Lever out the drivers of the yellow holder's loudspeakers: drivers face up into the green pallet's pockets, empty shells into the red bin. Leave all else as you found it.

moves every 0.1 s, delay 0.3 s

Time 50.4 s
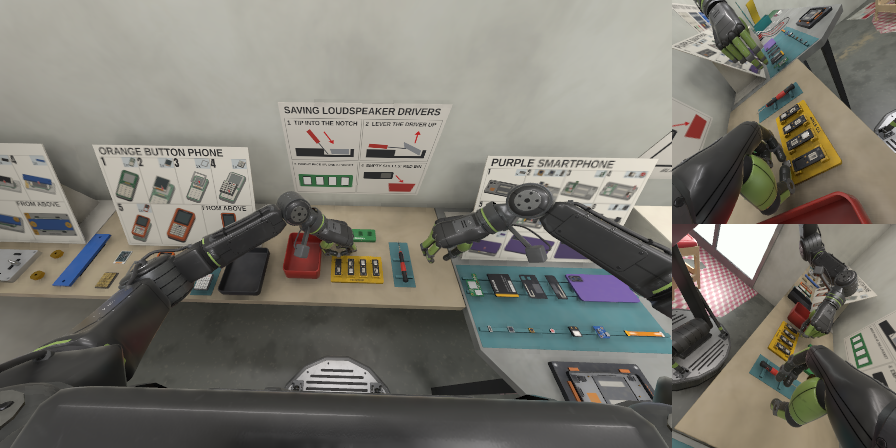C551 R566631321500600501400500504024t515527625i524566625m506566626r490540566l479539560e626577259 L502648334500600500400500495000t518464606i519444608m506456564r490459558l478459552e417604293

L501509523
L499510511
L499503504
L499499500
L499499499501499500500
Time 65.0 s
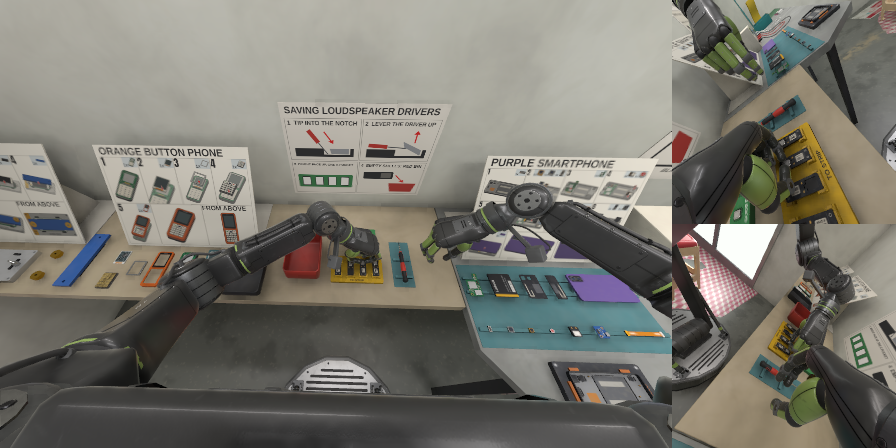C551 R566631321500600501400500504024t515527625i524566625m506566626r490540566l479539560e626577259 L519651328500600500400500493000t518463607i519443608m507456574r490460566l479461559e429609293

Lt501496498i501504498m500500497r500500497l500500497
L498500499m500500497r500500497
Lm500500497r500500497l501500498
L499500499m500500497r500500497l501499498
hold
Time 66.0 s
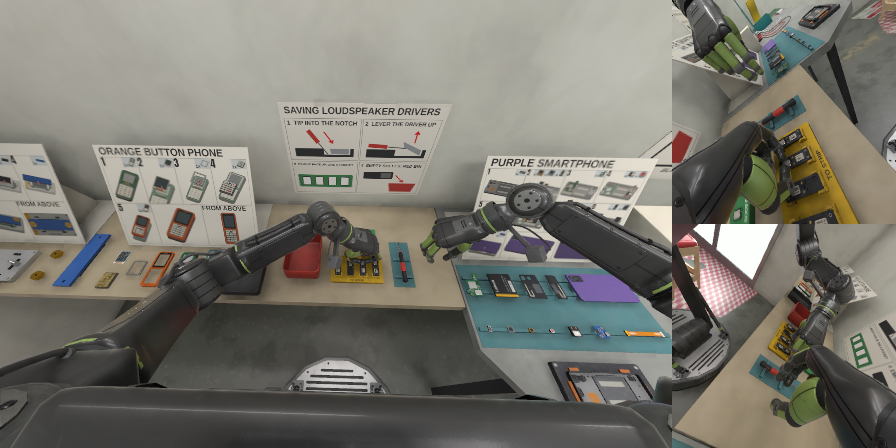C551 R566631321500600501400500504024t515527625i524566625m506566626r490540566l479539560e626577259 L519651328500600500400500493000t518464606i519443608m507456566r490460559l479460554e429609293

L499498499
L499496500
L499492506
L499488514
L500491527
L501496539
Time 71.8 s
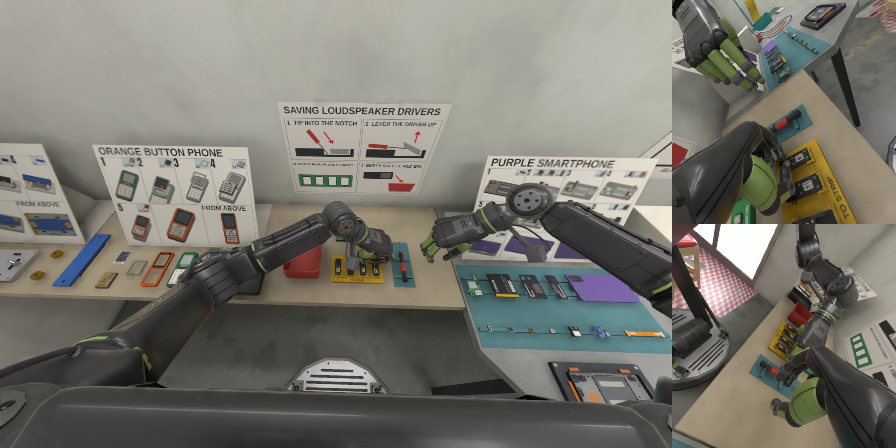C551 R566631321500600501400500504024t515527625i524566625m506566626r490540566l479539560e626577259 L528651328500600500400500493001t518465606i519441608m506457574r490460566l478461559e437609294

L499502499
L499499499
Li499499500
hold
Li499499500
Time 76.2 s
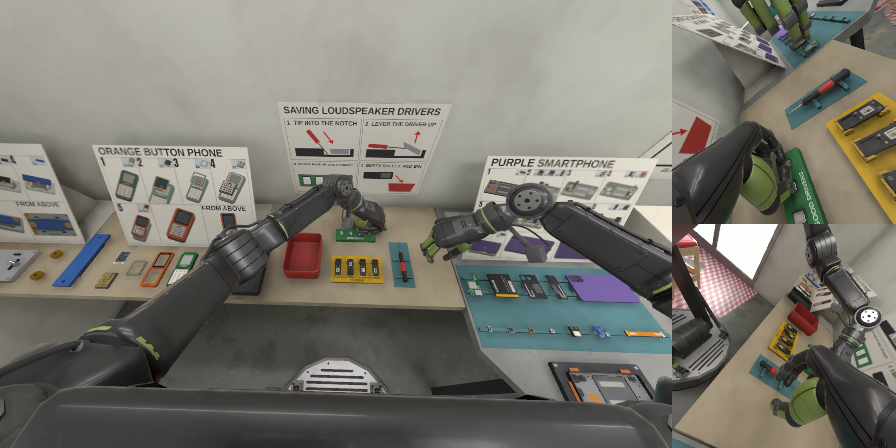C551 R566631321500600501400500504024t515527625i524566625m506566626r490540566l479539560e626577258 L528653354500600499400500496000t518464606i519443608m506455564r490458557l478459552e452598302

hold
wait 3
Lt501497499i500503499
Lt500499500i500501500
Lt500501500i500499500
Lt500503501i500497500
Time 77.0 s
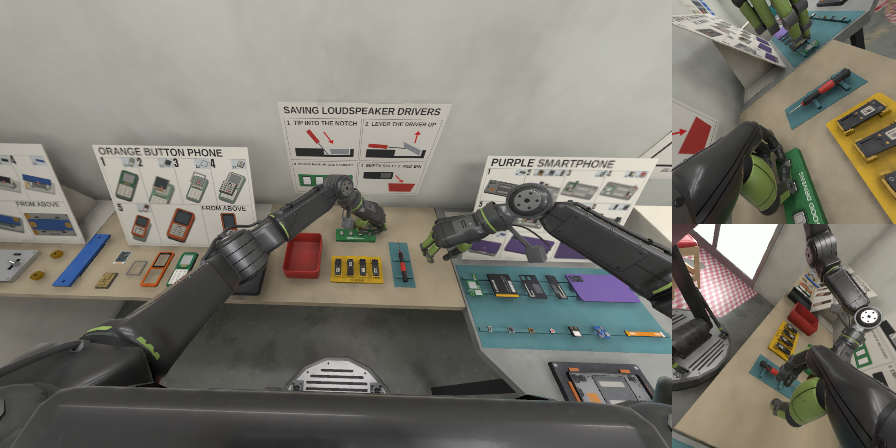C551 R566631321500600501400500504024t515527625i524566625m506566626r490540566l479539560e626577258 L528653354500600499400500496000t518464606i519444607m506455564r490458557l478459552e452598302

hold
Lt500502500
hold
hold
L499488493
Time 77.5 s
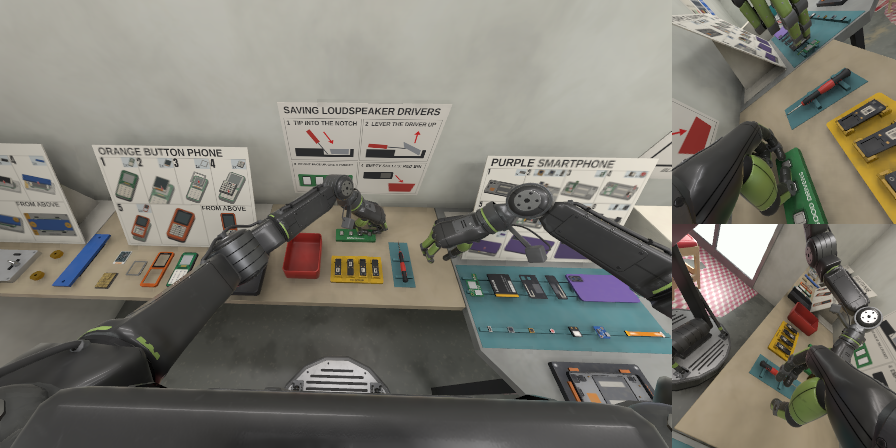C551 R566631321500600501400500504024t515527625i524566625m506566626r490540566l479539560e626577258 L528653354500600499400500496003t518466606i519441608m506455564r490458557l478459552e452598302

L499479485t500503500i500497500
L500484470500500499500t500502500i499496500m500501505r500501504l500500502
L500495455m500500506l500501503
L500500448m500500506l500501503
L501500449m500500505r500500502l501503504
L501504459m500500502r500500502l501502503
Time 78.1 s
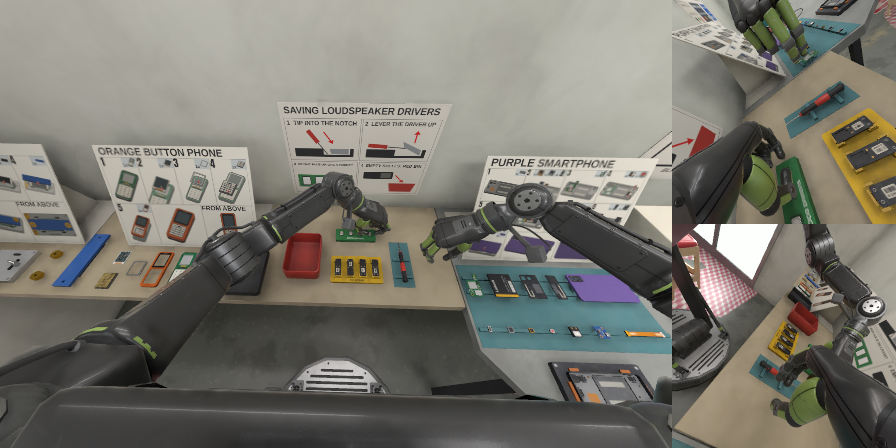C552 R565631321500600501400500504024t515527625i524566625m506566626r490540566l479539560e626577258 L528648348500600500400500496007t518469606i518438608m506456565r490458558l478459552e446601301

L500507471500499500500m500500502r500500502l501501503
L500504484m500500502r500500502
Lr500500502
Ll500499501
Lr500501501
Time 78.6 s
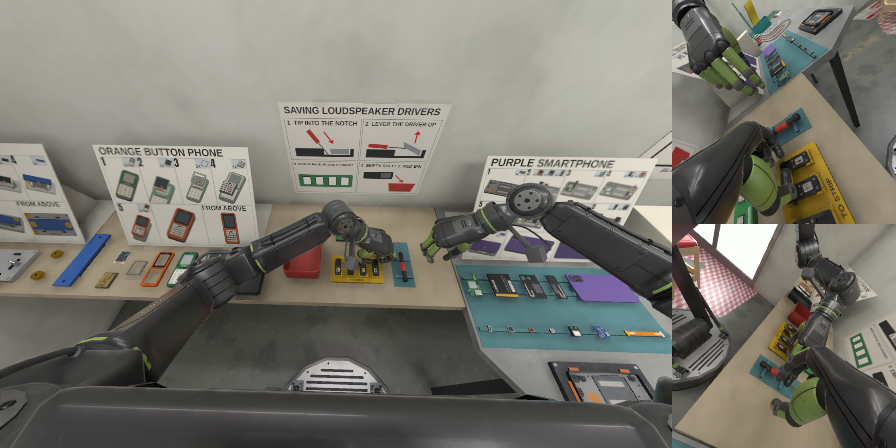C551 R566631321500600501400500504024t515527625i524566625m506566626r490540566l479539560e626577259 L528649325500600501400500494007t518469606i518437608m506456572r490459563l479462558e437610293

L499500500r500501501
L499502500r500501501
L499504500
L499504500
L499503500499500500500
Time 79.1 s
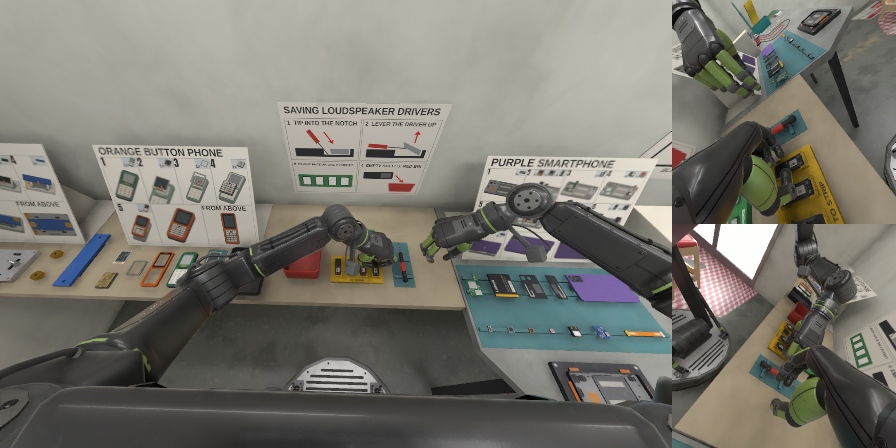C551 R566631321500600501400500504024t515527625i524566625m506566626r490540566l479539560e626577259 L528650324500600501400500494007t518469606i518437608m506456574r490459565l479461559e436610293

L499502499
hold
hold
Lt500495500i501505500
hold
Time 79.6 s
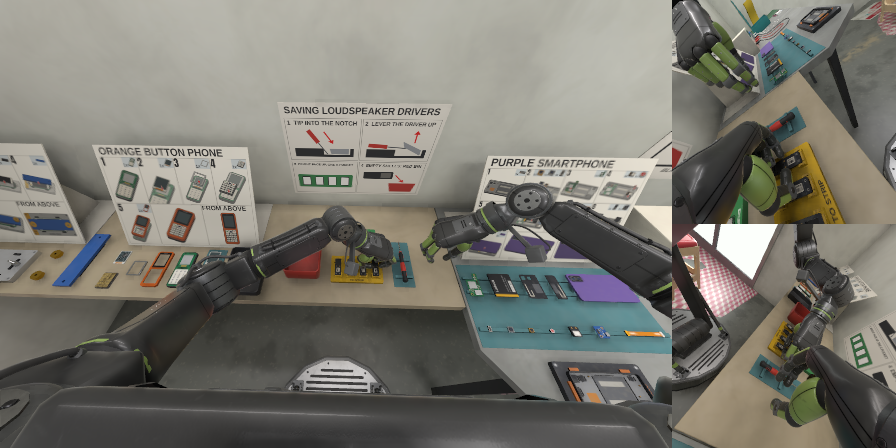C551 R566631321500600501400500504024t515527625i524566625m506566626r490540566l479539560e626577259 L528652325500600500400500494007t518469606i518437608m506456574r490460566l479461559e437611292

Li501505500
Lt500499499i500502499
Lt500497498i500504497m500500497r500500497l500500498
Lt500496497
Lt501495498i501506497m500500497r500500497l501500497
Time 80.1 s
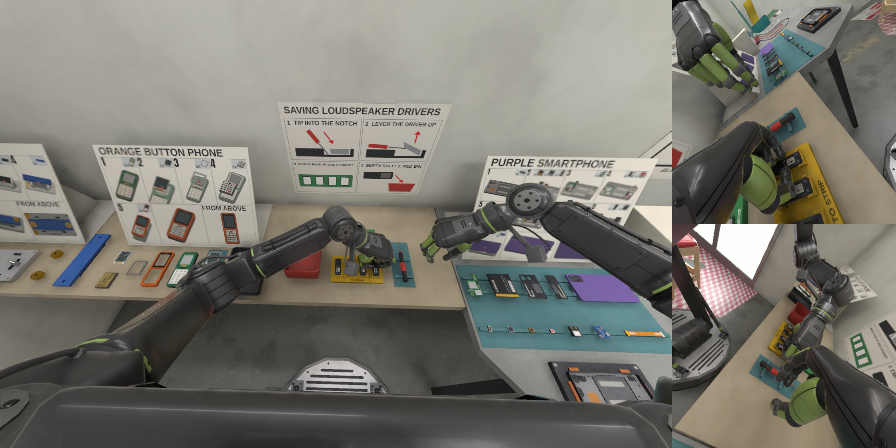C551 R566631321500600501400500504024t515527625i524566625m506566626r490540566l479539560e626577259 L528652325500600500400500494005t518467607i518439609m506456574r490460566l479461559e437611292

Lm500500497r500500497
Lm500500497r500500497l501499498
Lm500500497r500500497l500500498
hold
Lm500500497r500499497l500500498
L499498499
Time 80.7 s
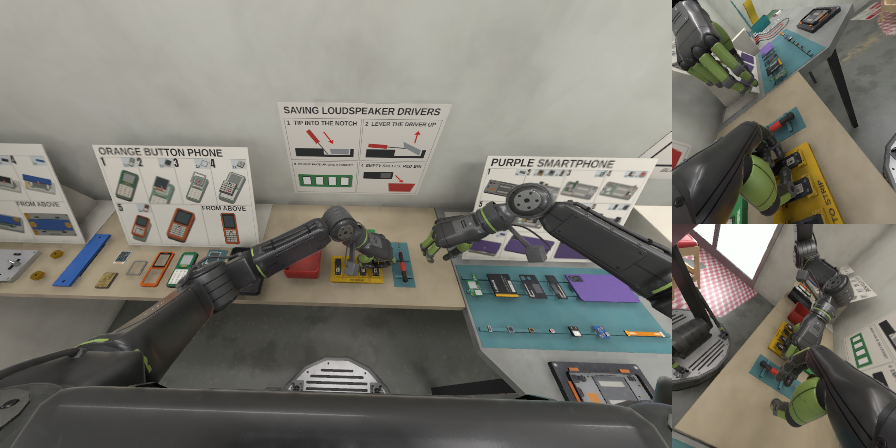C551 R566631321500600501400500504024t515527625i524566625m506566626r490540566l479539560e626577259 L528652324500600500400500494005t518467606i518439608m507456568r490460560l479460555e437611292

L499494499m500500497l500499498
L499482499500497500500r499499498
L497472499500492500500
L491469501500487499500i501505498m500499499r500499499l500499499
L481473503500484499500
L466484505500484500500
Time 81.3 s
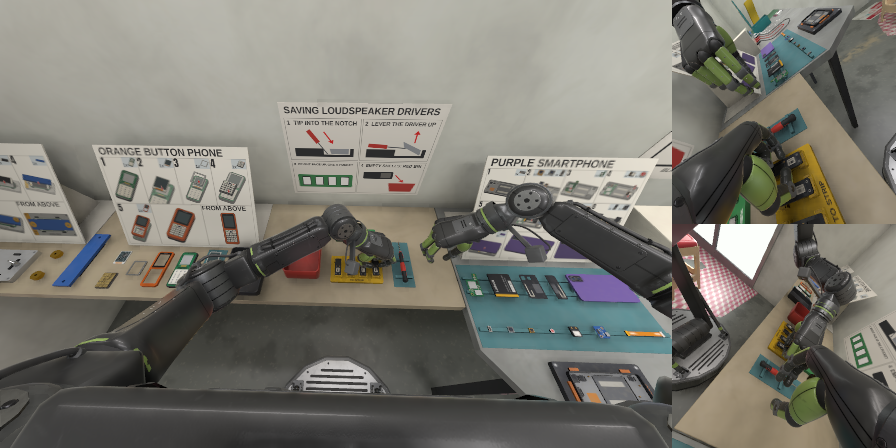C551 R566631321500600501400500504024t515527625i524566625m506566626r490540566l479539560e626577259 L528649324500600500400500492005t518468607i518439608m507456564r490459557l479460552e436610293

L454494508500485500500
L449499510500486500500
L449500510500486500500r499499499
L449499510500485500500
L449499510499485500500
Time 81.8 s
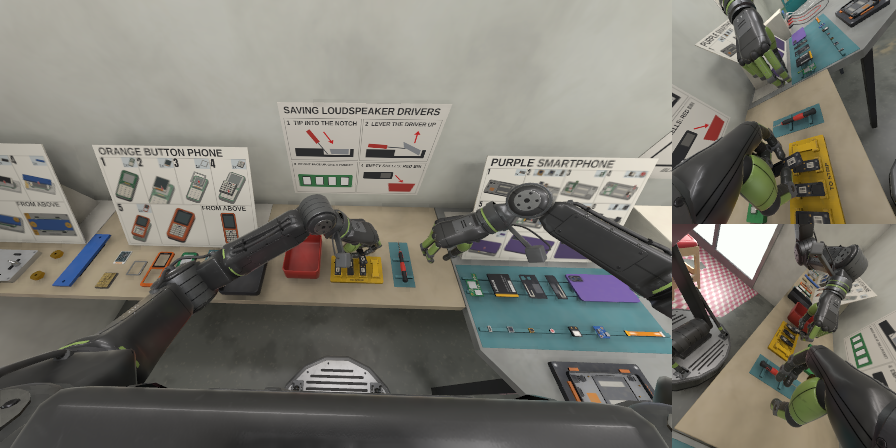C551 R566631321500600501400500504024t515527625i524566625m506566626r490540566l479539560e626577259 L514638327501600500406501465005t518468607i518439608m507455563r490458556l478459551e424609290

L449499510499486500500
L451501509500485500500
L463506507500485501500
L477511504500486501500
L489508501500491500500
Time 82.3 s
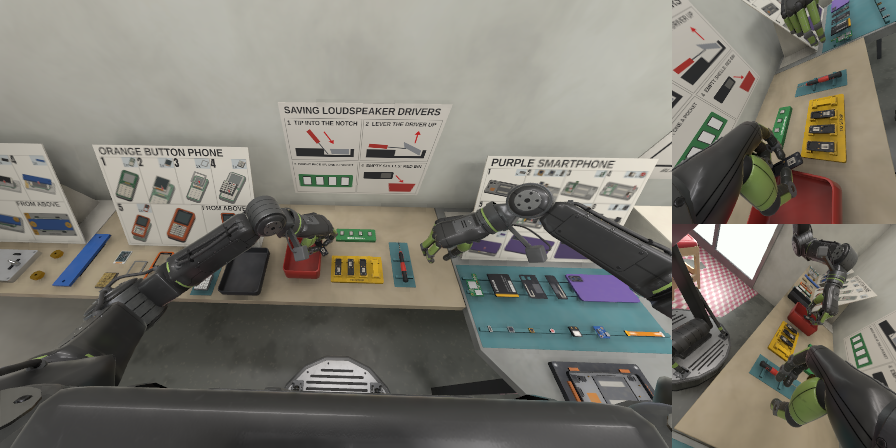C551 R566631321500600501400500504024t515527625i524566625m506566626r490540566l479539560e626577259 L489638333501600500418501442005t518468607i518439608m507455563r490457556l478458551e404607280

hold
hold
hold
hold
L500509499500499500500
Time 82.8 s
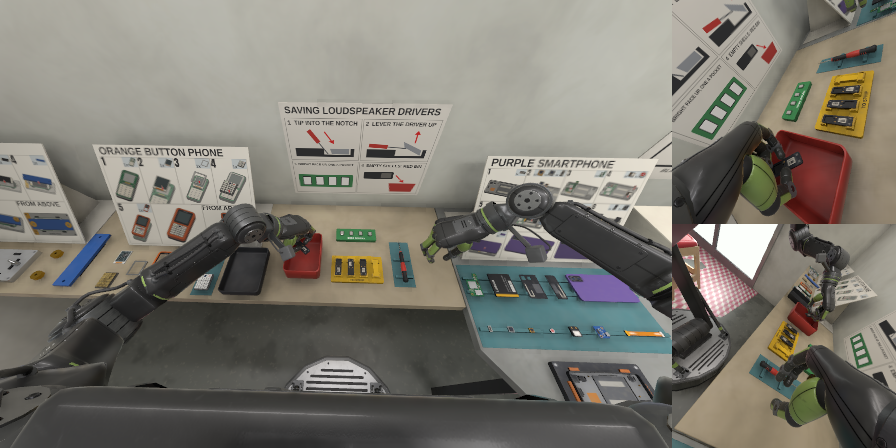C551 R566631321500600501400500504024t515527625i524566625m506566626r490540566l479539560e627577259 L475642336501600500433500425005t518468607i518439608m507455563r490457556l478458551e398607273

L500519499
L500522499
L499519500t500496498i500504498
L499511499t500499499i500501499
L499503499t500501500i500499500
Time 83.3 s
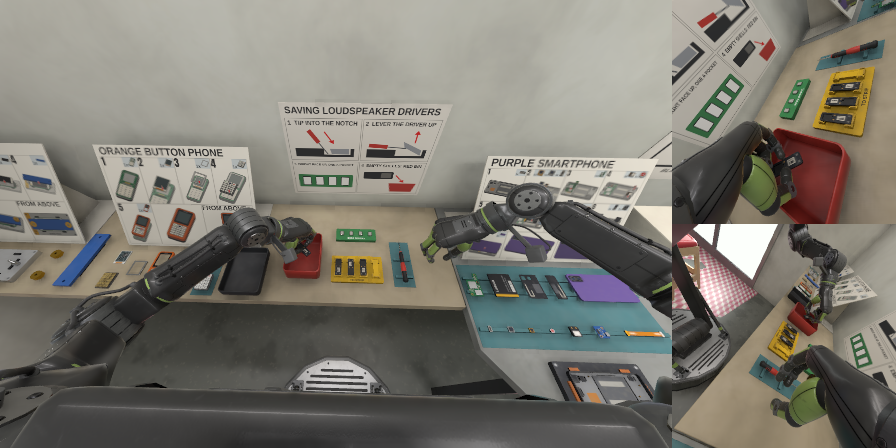C551 R566631321500600501400500504024t515527625i524566625m506566626r490540566l479539560e627577259 L475646336501600500434500425005t518468607i518439608m507455563r490457556l478458551e399609272

Lt500502500i500498500
Li500498500
Lt500501500i500498500m500501505r500501502l500501503
Lm500500506r500502506
Lm500500506r500501504l501502506
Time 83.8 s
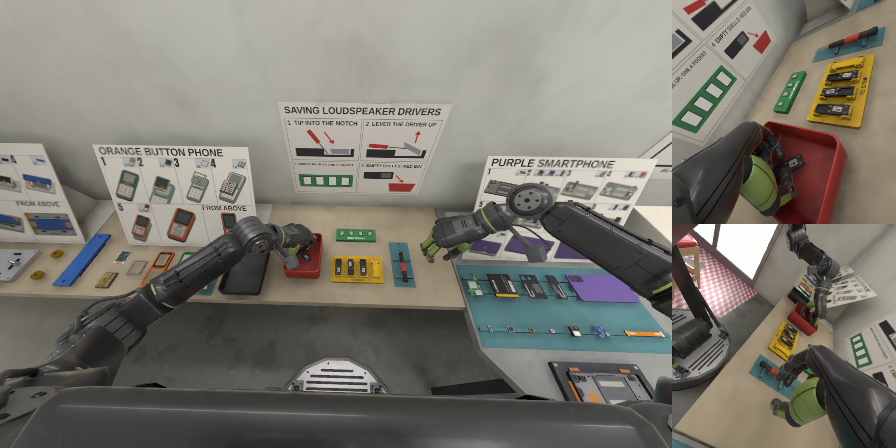C551 R566631321500600501400500504024t515527625i524566625m506566626r490540566l479539560e627577259 L475652336500600500434500425007t518469607i518438608m507455563r490457556l478458551e399610271

Lm500500506r500501506
Ll500500503
Lm500501503r500500504l500500502
L500497499r500500502
L500486499r500500502
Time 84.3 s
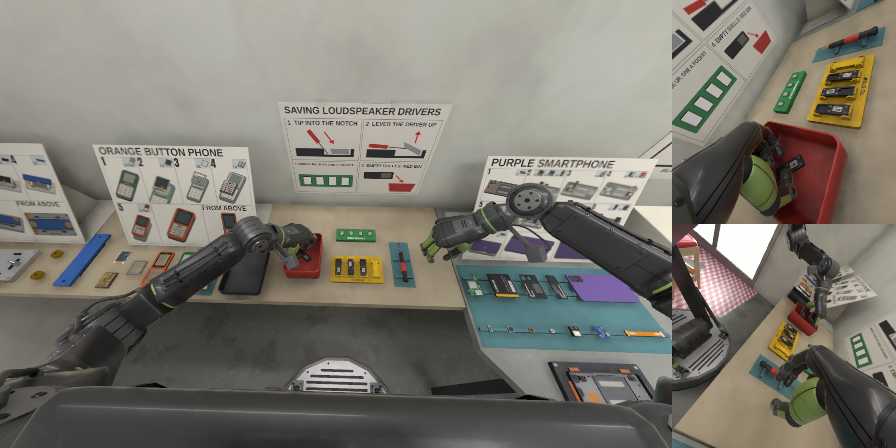C551 R566631321500600501400500504024t515527625i524566625m506566626r490540566l479539560e627577259 L475652336500600500434500425008t518470607i518436608m507456571r490459562l478461557e399610271

L501474499500501500500l501500501
L508470497500504501500
L517473494500507501500
L528484492500511500500
L536494490500515500500
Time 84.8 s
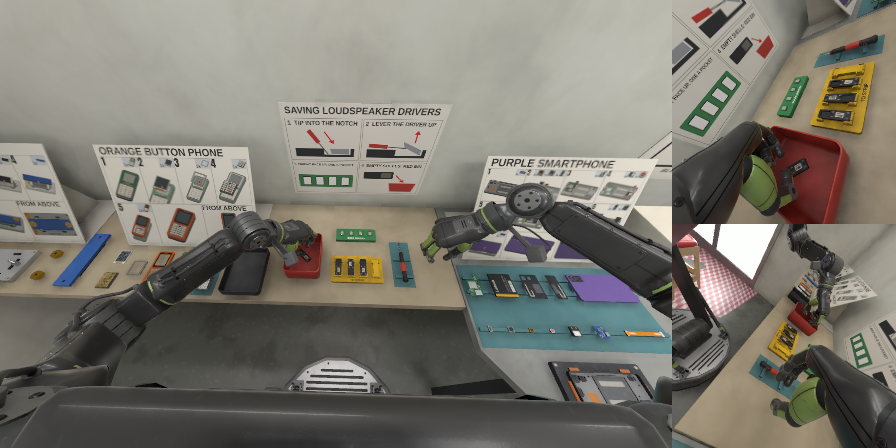C551 R566631321500600501400500504024t515527625i524566625m506566626r490540566l479539560e627577259 L475646336500600500434500425008t518470607i518436608m507457574r490460566l478461559e399609272

L539499489500517500500
L539499489500517500500
L539499489500517500500
L539499490500516499500
L539499490500516499500
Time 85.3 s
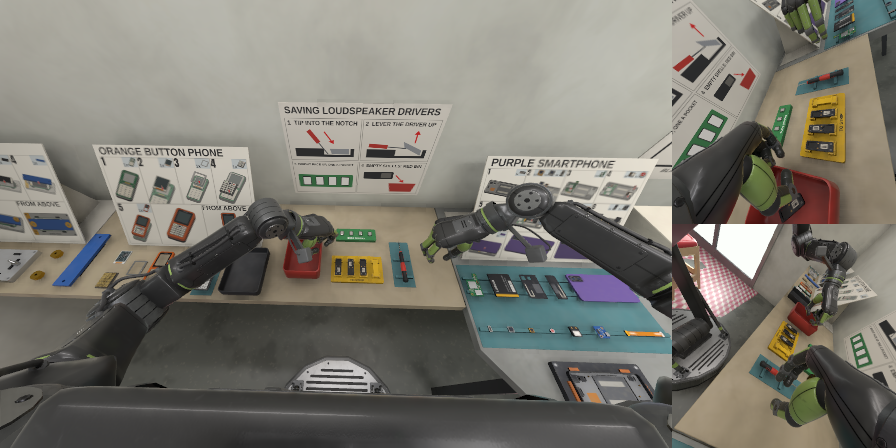C551 R566631321500600501400500504024t515527625i524566625m506566626r490540566l479539560e626577259 L491639332500600500418500442008t518470607i518436608m507457574r490460566l479461560e408609281

L537501489500516500500
L530508491501516500500
L522516494501516499500
L511523497500514499500
L502524499500511500500
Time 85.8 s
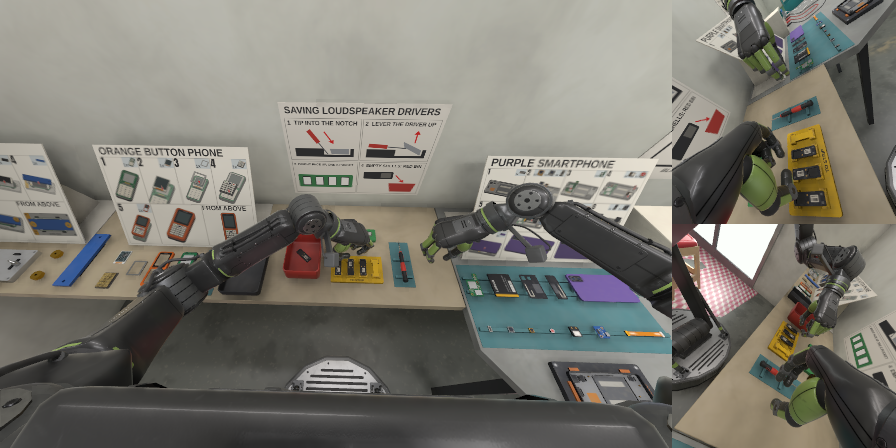C551 R566631321500600501400500504024t515527625i524566625m506566626r490540566l479539560e626577259 L513639326499600500404499471008t518470607i518436608m507457574r490460566l479461560e424609290

L498515499500506500500
L498504499
L499500499
hold
hold
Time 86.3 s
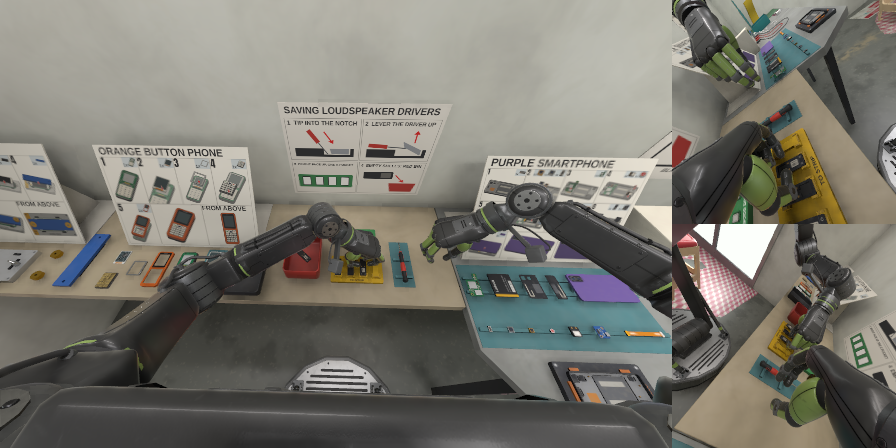C551 R566631321500600501400500504024t515527625i524566625m506566626r490540566l479539560e626577259 L519650325499600500400499494008t518470607i518436608m507457574r490460566l479461560e429610291

L499501499
L499504499
L499504499
L499502499
L499501499
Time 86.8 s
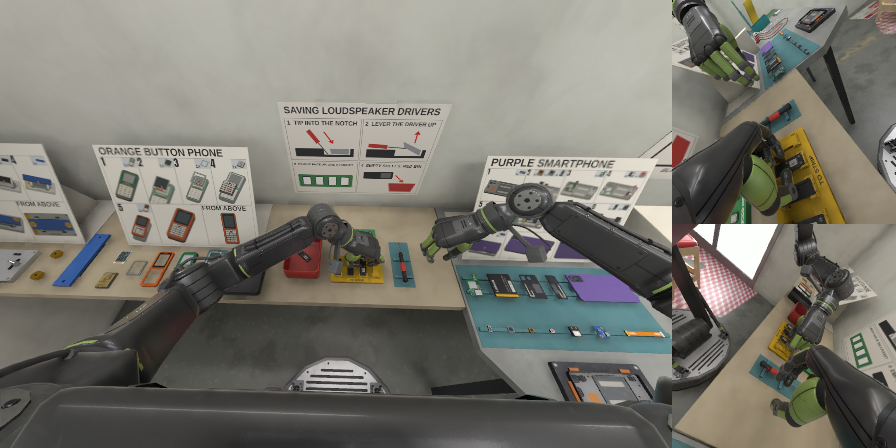C551 R566631321500600501400500504024t515527625i524566625m506566626r490540566l479539560e626577259 L519650325500600500400500494008t518470607i518436608m507457574r490460566l479461560e429610291

L499501500
hold
hold
Lt499495500i500505500
hold
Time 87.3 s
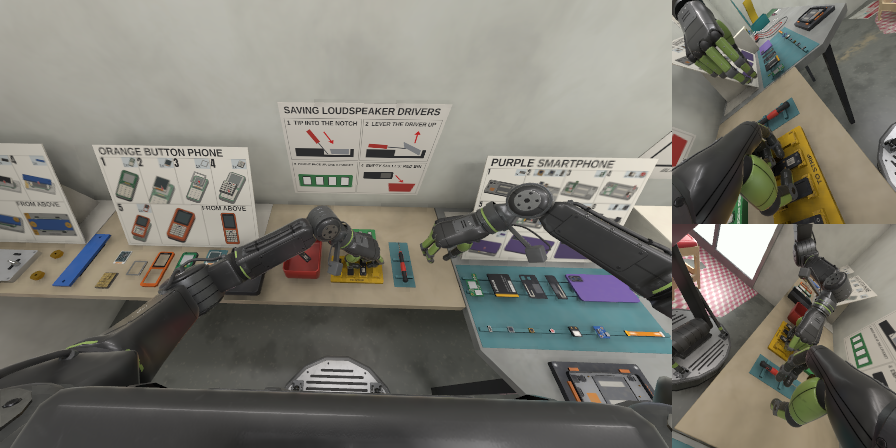C551 R566631321500600501400500504024t515527625i524566625m506566626r490540566l479539560e626577259 L519652325500600500400500494008t518470607i518436608m507457574r490460566l479461560e429611291

L499499499t500496500i501505500
Lt500500499i500502498
Lt501498498i501504497m500500498r500500498l500500498
Lm500500497r500500497
Lt501496498i501505498m500500497r500500497l501500497
Lt500495498m500500497r500500497
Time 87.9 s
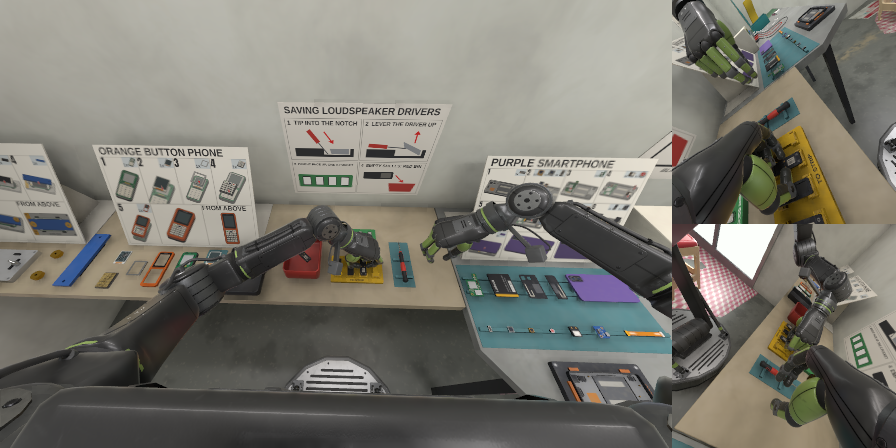C551 R566631321500600501400500504024t515527625i524566625m506566626r490540566l479539560e626577259 L519652325500600500400500494005t517468607i518439608m507457574r490460566l479461560e429611291

Lm500500497r500500497l501499498
Lm500500497r500500497l500500498
hold
Lm500500497r500499497l500500498
L499497499
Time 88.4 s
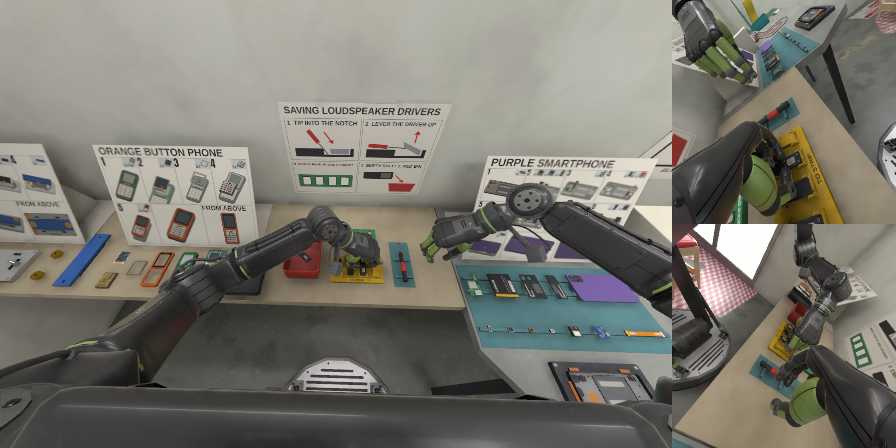C551 R566631321500600501400500504024t515527625i524566625m506566626r490540566l479539560e626577259 L519652325500600500400500494005t518468606i518439608m507457568r490460561l479460556e429611291

L499493499i501506497m500500497r500499497l500499498
L499482499500496499500
L498471499500492499500
L490469500500487500500m500499499r500499499l500499499
L480474501500483500500
L464485503500482500500
